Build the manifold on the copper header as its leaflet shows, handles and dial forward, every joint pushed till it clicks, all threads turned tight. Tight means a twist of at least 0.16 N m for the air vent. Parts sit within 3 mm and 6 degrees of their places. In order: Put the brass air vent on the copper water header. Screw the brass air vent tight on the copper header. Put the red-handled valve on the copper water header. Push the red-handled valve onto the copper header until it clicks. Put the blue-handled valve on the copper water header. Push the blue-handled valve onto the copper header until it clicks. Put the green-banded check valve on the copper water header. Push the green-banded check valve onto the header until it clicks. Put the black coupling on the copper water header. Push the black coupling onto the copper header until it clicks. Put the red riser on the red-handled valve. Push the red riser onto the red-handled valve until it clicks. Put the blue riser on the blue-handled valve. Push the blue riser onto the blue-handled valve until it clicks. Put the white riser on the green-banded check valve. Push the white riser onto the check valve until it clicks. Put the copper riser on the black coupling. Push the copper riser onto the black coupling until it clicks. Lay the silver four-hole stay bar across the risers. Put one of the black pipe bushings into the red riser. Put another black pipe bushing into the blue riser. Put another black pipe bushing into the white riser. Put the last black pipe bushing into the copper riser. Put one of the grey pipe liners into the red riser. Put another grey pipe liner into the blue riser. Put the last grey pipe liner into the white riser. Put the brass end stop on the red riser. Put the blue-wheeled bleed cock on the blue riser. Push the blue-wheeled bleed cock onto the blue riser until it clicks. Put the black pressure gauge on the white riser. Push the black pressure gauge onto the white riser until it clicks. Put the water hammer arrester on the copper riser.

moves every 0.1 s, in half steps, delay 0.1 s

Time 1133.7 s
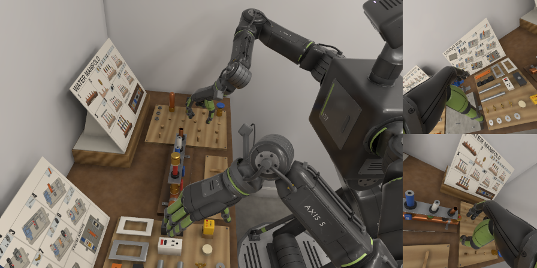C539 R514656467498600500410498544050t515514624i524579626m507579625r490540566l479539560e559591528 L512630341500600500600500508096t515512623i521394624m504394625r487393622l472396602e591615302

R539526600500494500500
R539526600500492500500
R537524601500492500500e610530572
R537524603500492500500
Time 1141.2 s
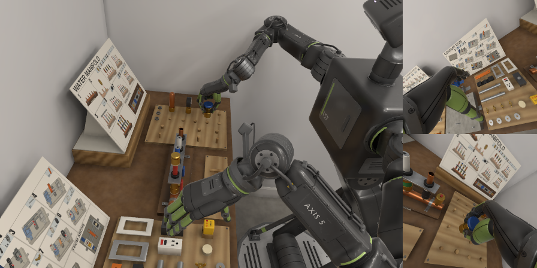C539 R520666492497600502403497523015t515531624i524559625m506562626r490543556l478542551e587603552 L512630341500600500600500508096t515512623i521394624m504394625r487393622l472396602e591615302

R465460405
R465460405500500502500t500514496
R465458405502498502500e423466422
R465458405
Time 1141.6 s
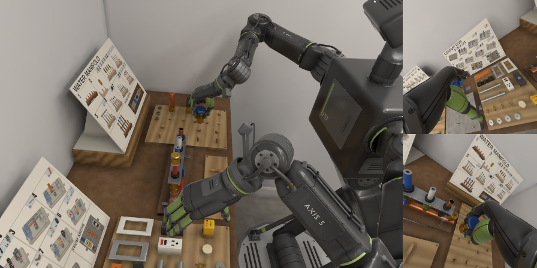C539 R513659473497600503403497522015t515531624i524559625m506562626r490543556l478542551e566598537 L512630341500600500600500508096t515512623i521394624m504394625r487393622l472396602e591616302

R465458405
R467460405500498502500
R465458405e455474407
R465458407
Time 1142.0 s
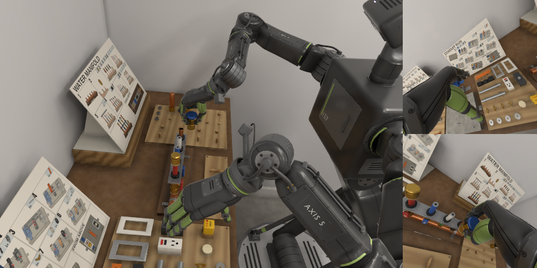C539 R504649449497600504402496521015t515531624i524559625m506562626r490543556l478542551e553592518 L512630341500600500600500508096t515512623i521394624m504394625r487393622l472396602e591615302

R465462409500500502500
R471480418500498502500
R477498435500498502500
R487516464
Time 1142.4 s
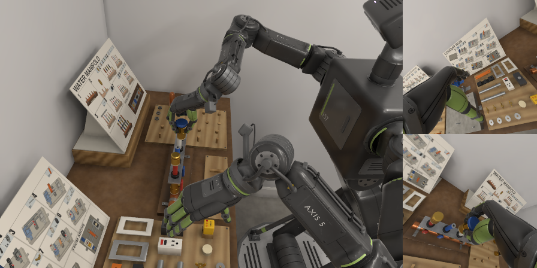C539 R496643430496600505402496520015t515531624i524559625m506562626r490543556l478542551e546588498 L512630341500600500600500508096t515512623i521394624m504394625r487393622l472396602e591615302

R496524489
R502516500
hold
hold
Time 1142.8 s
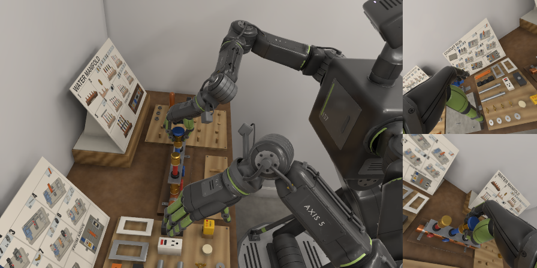C539 R495647426496600505402495520015t515531624i524559625m506562626r490543556l478542551e544591493 L512630341500600500600500508096t515512623i521394624m504394625r487393622l472396602e591615302

hold
hold
hold
hold
hold
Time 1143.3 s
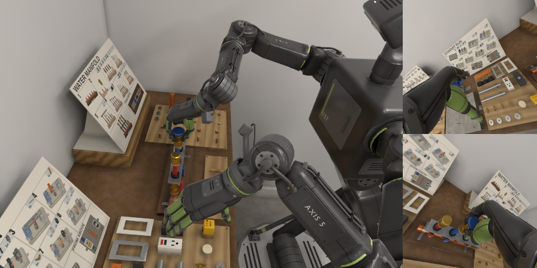C539 R495647426496600504402495520015t515531624i524559625m506562626r490543556l478542551e544591493 L512630341500600500600500508096t515512623i521394624m504394625r487393622l472396602e591615302

hold
R503498505
hold
R501498506
hold
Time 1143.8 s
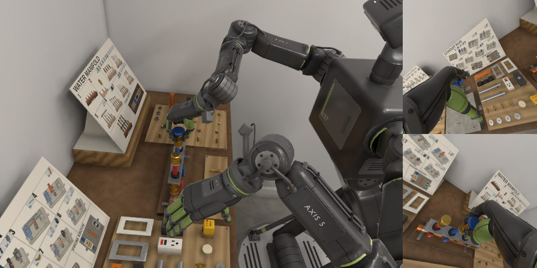C539 R495647427496600504402495520015t515531624i524559625m506562626r490543556l478542551e544591493 L512630341500600500600500508096t515512623i521394624m504394625r487393622l472396602e591615302

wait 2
R502498502
R502502502496500501500e500498502
R503508504
R503508504
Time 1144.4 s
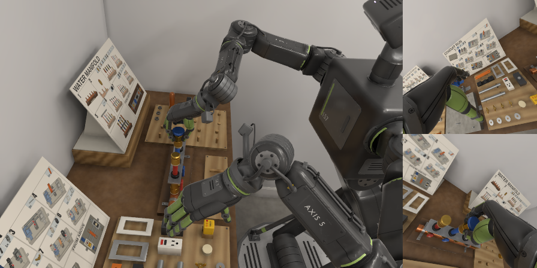C539 R495648427496600503402495520015t515531624i524559625m506562626r490543556l478542551e544591494 L512630341500600500600500508096t515512623i521394624m504394625r487393622l472396602e591615302

R502510502
R500508502498500500500i498492497
R500508502
R503508504
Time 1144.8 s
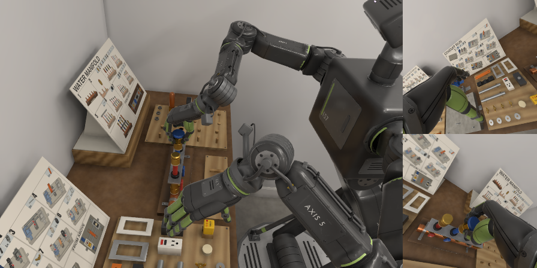C539 R495650427495600502402495520015t515531624i524559625m506562626r490543556l478542551e544592494 L512630341500600500600500508096t515512623i521394624m504394625r487393622l472396602e591615302

R505506503
hold
hold
R502502502
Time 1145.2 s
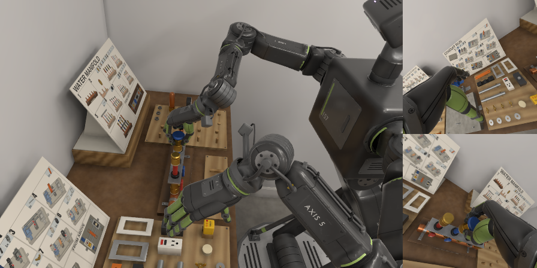C539 R495652427495600502402495520015t515530624i524558625m506562626r490543556l478542551e544593494 L512630341500600500600500508096t515512623i521394624m504394625r487393622l472396602e591615302

R502506502
R503510504
R503508504t500511497i498494498m500492497
R501504504t500504499i499498499m500497499
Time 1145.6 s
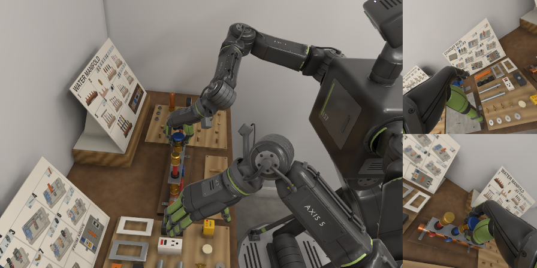C539 R495653427495600502402495520015t514530624i524558625m506562626r490543556l478542551e543594494 L512630341500600500600500508096t515512623i521394624m504394625r487393622l472396602e591615302

Rt500499500i500501500m500501500
R502498502t500497500i500503500m500503500
Rt500495500i500505500m500505500
Rt500485500i500518500m500515499r500498503l501498502
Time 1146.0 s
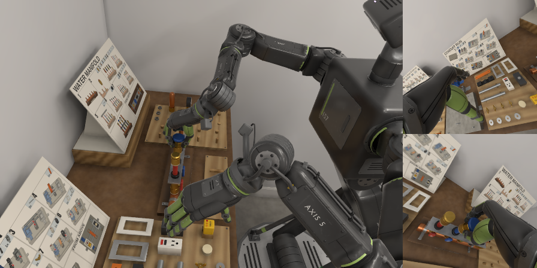C539 R495654427495600502402495520019t514528624i524560625m506564626r490543556l478542551e543595494 L512630341500600500600500508096t515512623i521394624m504394625r487393622l472396602e591615302

Rt501489500i500516500m500513499r500496505l500498505
Ri500510500m501508500r500499505l501498505
Rr500500503l500499502
Rr500500502l500500502
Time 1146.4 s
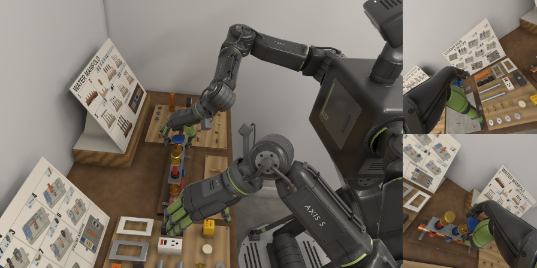C539 R495654427495600502402495520046t515516624i524577625m506578625r490540560l478539555e543595494 L512630341500600500600500508096t515512623i521394624m504394625r487393622l472396602e591615302

R503496504r500500502l500500502
R503484504500500498500r500500502
R501472504499500496500r500500502l501500502
R501460506497500496500r500500502
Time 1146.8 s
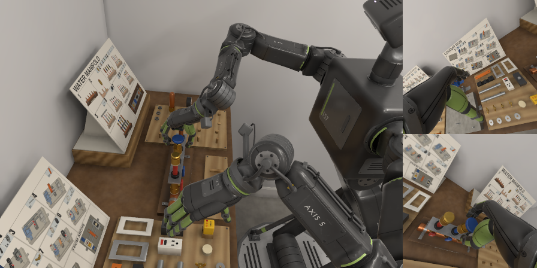C539 R495652427496600502402496520047t515516624i524577625m507578626r490541563l478539558e543594494 L512630341500600500600500508096t515512623i521394624m504394625r487393622l472396602e591615302

R503454505497500496500r500500502
R503462505497500496500l500500501e504478501
R501472504499500496500
R503484504
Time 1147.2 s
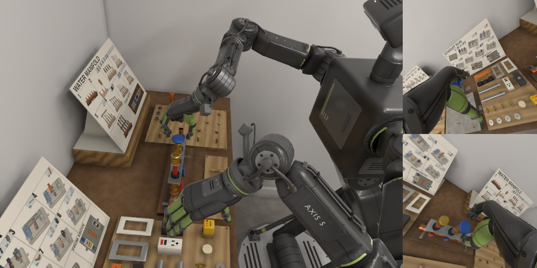C539 R495645428499600500402499520047t515516624i524577625m507578626r490541565l479539559e544590496 L512630341500600500600500508096t515512623i521394624m504394625r487393622l472396602e591615302

hold
hold
R500498502t500505500i500495500m500494499
hold
Ri500495500m500495500
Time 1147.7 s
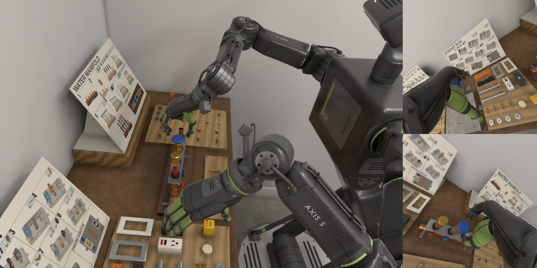C539 R495643428500600501402500520046t515516624i524577625m507578626r490541566l479539560e545589495 L512630341500600500600500508096t515512623i521394624m504394625r487393622l472396602e591615302

Rt500504500i500495500m500496500
Ri500495500m500495500
Rt500503500i500495500m500495500
Rt500504500i500495500m500495500
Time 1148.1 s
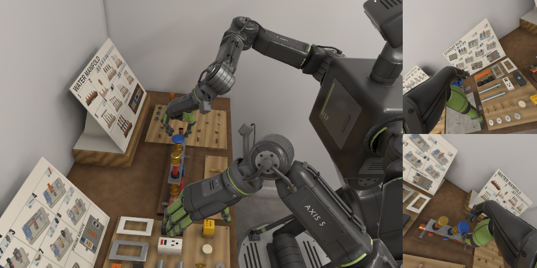C539 R495643428500600501402500520033t515522624i524570625m507570625r490541566l479539560e545589495 L512630341500600500600500508096t515512623i521394624m504394625r487393622l472396602e591615302

Ri500495500m500495500
Rt500504500i500495500m500495500
Rt500504500i500495500m500495500
Rt500504500i500495500m500495500
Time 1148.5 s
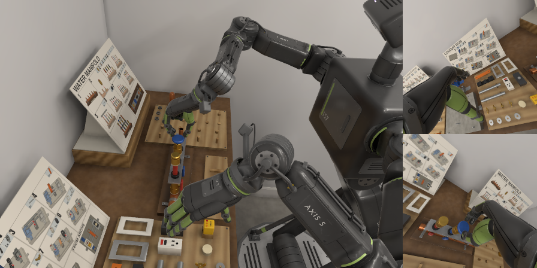C539 R495643428500600501402500520023t515526624i524563625m506564625r490541566l479539560e545589495 L512630341500600500600500508096t515512623i521394624m504394625r487393622l472396602e591615302

Rt499504500i500495500m500495500
Rt499504500i500494500m500495500
Rt500504500i499494500m500495500
Rt500505500i499494500m500495500
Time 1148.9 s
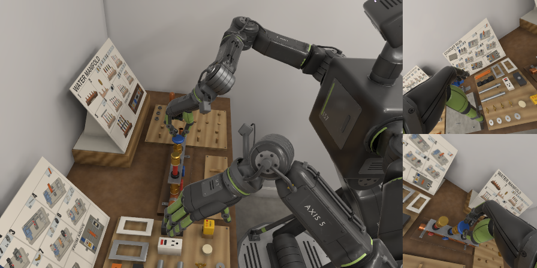C539 R495643428500600501402500520010t515531624i524556626m507556625r490541566l479539560e545589495 L512630341500600500600500508096t515512623i521394624m504394625r487393622l472396602e591615302

Rt500505500m500495500
Rt500505500m500497500
Rt500505500
R503500504t500505500
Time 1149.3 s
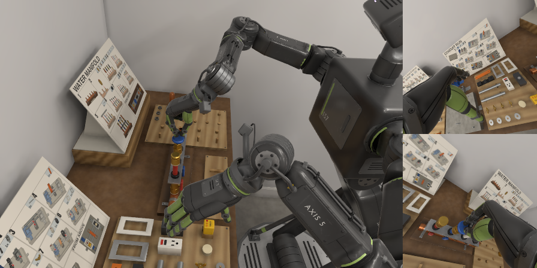C539 R495643428500600501402500520000t515536624i523551626m507551625r490541566l479539560e545589495 L512630341500600500600500508096t515512623i521394624m504394625r487393622l472396602e591615302

R503512504t500505500
R503524504t500503499i500498499m500498499
R504528501t501507497i499496498m499496498r500500499l500500498
R505530503t500505498i499497499m499497499r500500497
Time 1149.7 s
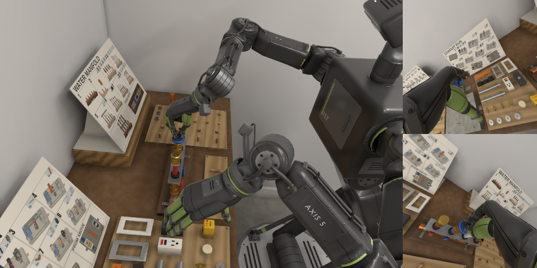C539 R495646428500600500402500520000t515541625i524551626m507551626r490541566l479539560e544590495 L512630341500600500600500508096t515512623i521394624m504394625r487393622l472396602e591615302

R505534503500500498500t502513496i498494498m499494497l501500497
R503538505t502516494i498492497m499492496r500500497
R503540505r500500497l501501497
R503538505m500493496
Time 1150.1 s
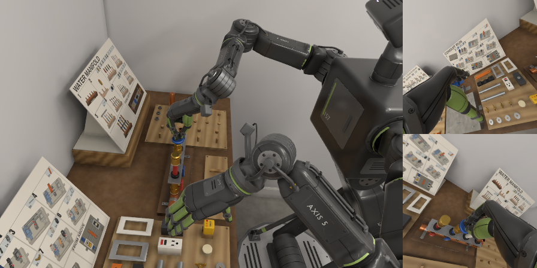C539 R495646427498600499402499520000t515542624i523550626m505549625r490541563l479539557e544591496 L512629341499600500600501508096t515512623i521394624m504394625r487393622l472396602e591615302

R503524504r500500497l500500498
R501508504l500500498
R501492504r500501497l500500498
R503480504l500501498
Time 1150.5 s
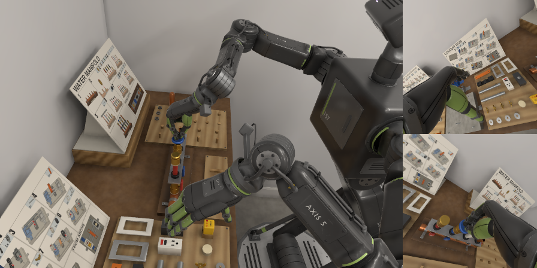C539 R495646428500600499402500520000t515542624i523549625m506548624r490541559l479540554e544591496 L512630341500600500600500508096t515512623i521394624m504394625r487393622l472396602e591615302

R504478501
R506486501r499501498l500501499
Rl500501499
Rr499501499l500501499
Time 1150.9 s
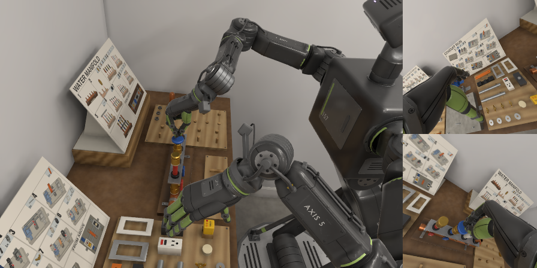C539 R495643428500600500402500520000t515543624i523549625m506548624r490542557l479541552e544590496 L512630341500600500600500508096t515512623i521394624m504394625r487393622l472396602e591615302

hold
Rr500501500
Rt501512495i498494497m499496497r500501499l500501499
Rt501502499i500499499m499500500r500501498
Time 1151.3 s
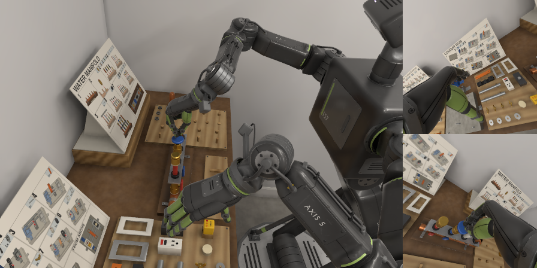C539 R495643428500600500402500520000t515543624i523549625m506548624r489543556l478542551e544590496 L512630341500600500600500508096t515512623i521394624m504394625r487393622l472396602e591615302

R503496504t501501499r500500501l501500501
R503484505i500499500r500499503l501498503
R502474512t500502499m500500499r500499502l500499501e505482505
R505474534t500496501i500504501m500506501r500499502l500500501
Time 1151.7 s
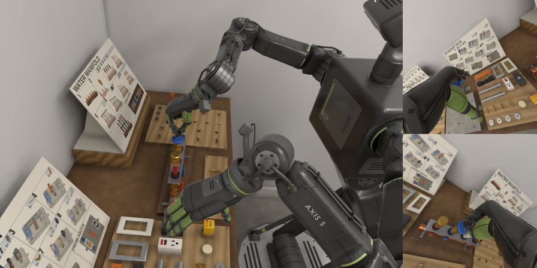C539 R495643428500600500402500520000t515541624i524550625m505550625r490543556l478542551e545589496 L512630341500600500600500508096t515512623i521394624m504394625r487393622l472396602e591615302

R506482560500498500500t500486501i501515501m501516501r500497504l501497503
R507502586500496500500t500480501i501520500m501521501r500500505l501499504
R508520602t500484500i500519500m501517500r500499504l500499503
R509530606500496500500i499510499l500500502e539518590
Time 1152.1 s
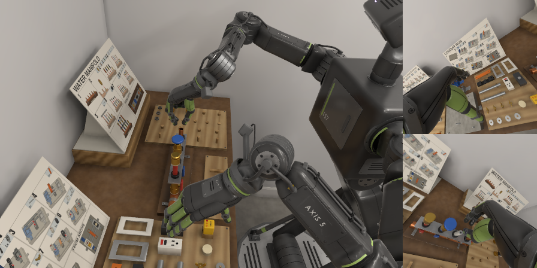C539 R496639439500600500402500519020t515529625i525563626m506564626r490540561l479539555e548588507 L512630341500600500600500508096t515512623i521394624m504394625r487393622l472396602e591615302

R509530606500496500500r500500502l500500502
R509528604500496500500r500500502
R511528604r500500502l501500502
R511530604500496500500r500500502e560522574
